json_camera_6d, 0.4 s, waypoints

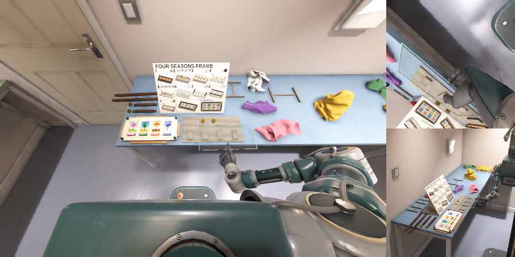R 196 107 724, -4 -85 53, 12 52 85, 30, tips 15 24 125, 24 69 125, 6 69 126, -10 40 66, -22 40 59. Base. Head 0 62. Camera 1494, 0 -47 -88
{"arm": {"position": [0.196, 0.107, 0.724], "rotation": [0.992, -0.094, -0.083, 0.120, 0.520, 0.846], "gripper": 0.030, "thumb": [0.015, 0.024, 0.125], "index": [0.024, 0.069, 0.125], "middle": [0.006, 0.069, 0.126], "ring": [-0.010, 0.040, 0.066], "little": [-0.022, 0.040, 0.059]}, "base": [0.000, 0.000, 0.000], "head": [0.001, 1.081]}

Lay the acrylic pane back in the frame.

{"arm": {"position": [0.195, 0.094, 0.731], "rotation": [0.992, -0.094, -0.082, 0.120, 0.521, 0.845], "gripper": 0.030, "thumb": [0.015, 0.024, 0.125], "index": [0.024, 0.070, 0.125], "middle": [0.006, 0.069, 0.126], "ring": [-0.010, 0.040, 0.066], "little": [-0.021, 0.040, 0.059]}, "base": [0.000, 0.000, 0.000], "head": [0.000, 1.081]}
